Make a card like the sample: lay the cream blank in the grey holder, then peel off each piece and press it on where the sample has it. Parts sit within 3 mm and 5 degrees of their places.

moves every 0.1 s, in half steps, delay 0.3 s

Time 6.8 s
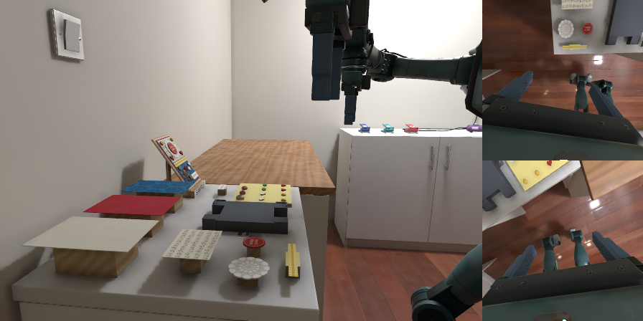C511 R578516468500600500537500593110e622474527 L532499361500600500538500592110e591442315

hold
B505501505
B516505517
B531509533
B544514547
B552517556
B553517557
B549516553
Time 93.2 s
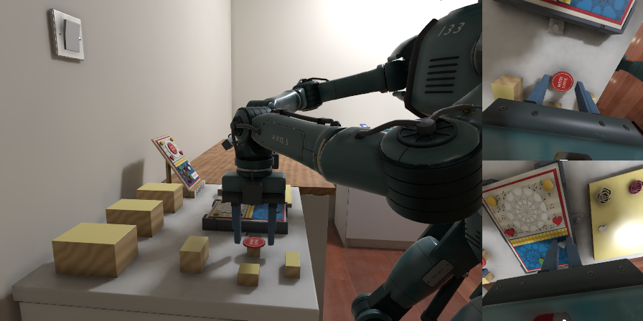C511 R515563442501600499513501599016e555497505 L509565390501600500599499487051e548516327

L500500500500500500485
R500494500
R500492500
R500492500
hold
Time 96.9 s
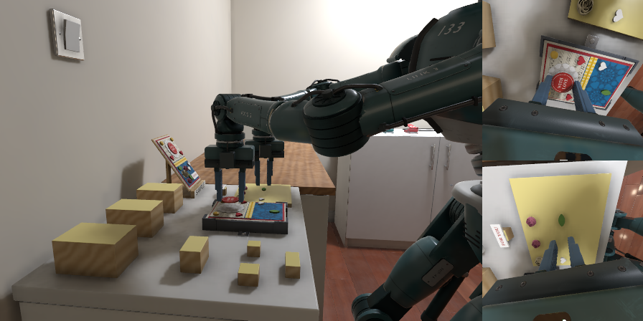C511 R520562479500600500600500501022e574497529 L497559434500600500599500487041e538508372

R501504510500502500500
R500502502
hold
hold
hold
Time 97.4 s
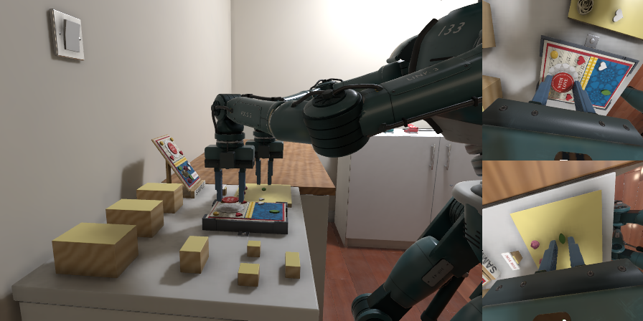C511 R521563487500600500599500487022e579496534 L497559434500600500599500487041e538508371

hold
R500516500 L500514500
R500530502 L500526498
R502528502 L500522498
R502514500 L500510500500500502500
R500504500 L500504500
L500502500500500500510
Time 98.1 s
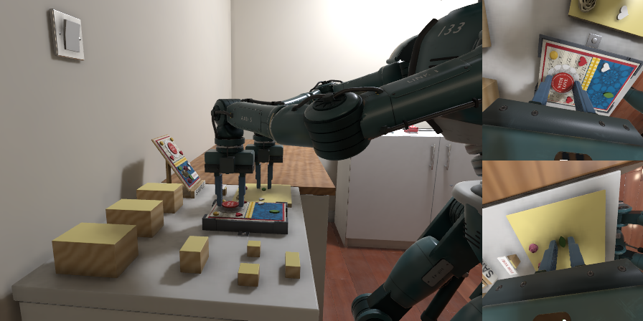C511 R521567487500600500599500487022e579498533 L497562433500600500599500487041e539509372

L500502500500500500505
hold
L500500500
R500502500500500500487
L500494500
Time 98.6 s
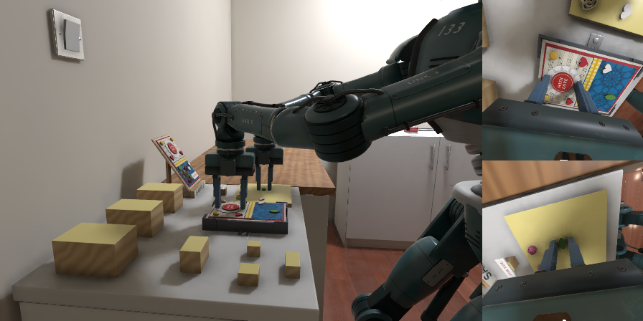C511 R521568487500600500599500487022e579498533 L497563433499600500599501487046e539510371

L500490500
hold
hold
L498498500500500500476
hold
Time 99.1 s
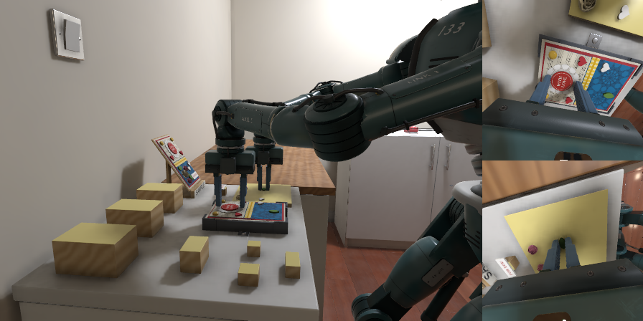C511 R521568487500600500599500487012e579498533 L497562433499600500599501487046e539509371

hold
hold
hold
hold
L500502500
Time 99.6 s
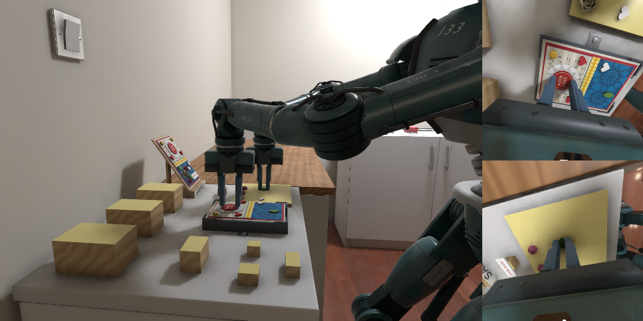C511 R521568487500600500599500487012e579498533 L496562433499600500599501487022e539509371

L500506500
L500510500
L502510500
L502506500
L500500500
L500496500
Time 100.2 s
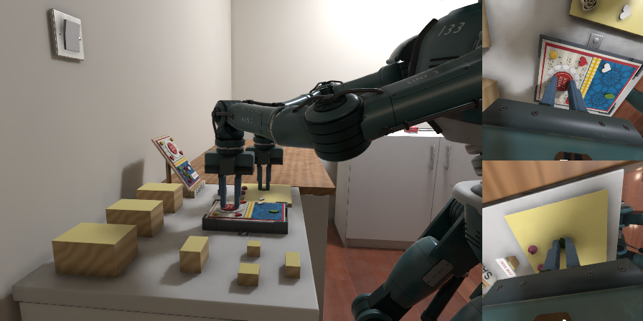C511 R521568487499600500599501487012e579498533 L496563433499600500599501487022e539510371

L500494500
L500496500500500500528
L500498500
hold
hold
hold
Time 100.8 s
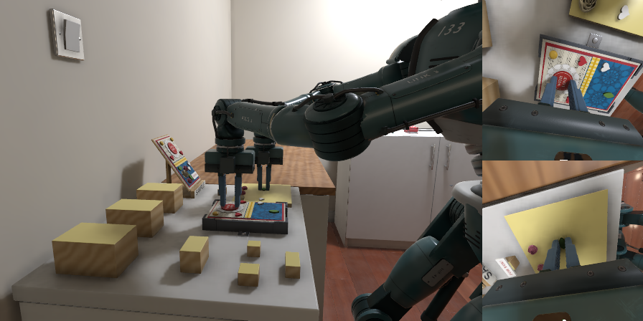C511 R521568487499600500599500487012e579498533 L497562433499600500599501487028e539509371

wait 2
L500504500
L500508500
L500512500
L500512500
hold
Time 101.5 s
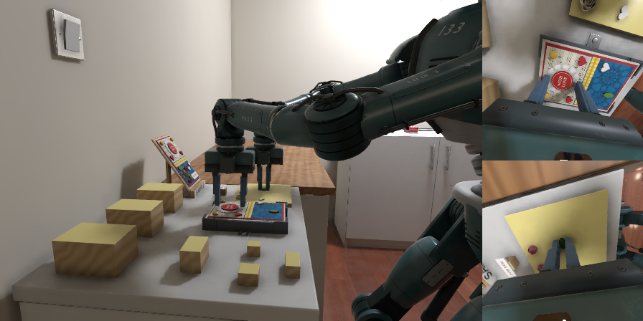C511 R521568487499600500599500487012e579498533 L497562433499600500599501487050e539509371

L502506500
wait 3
L500500500
R502500498 L502490498
R500484482 L504474483
R494468456 L509458462
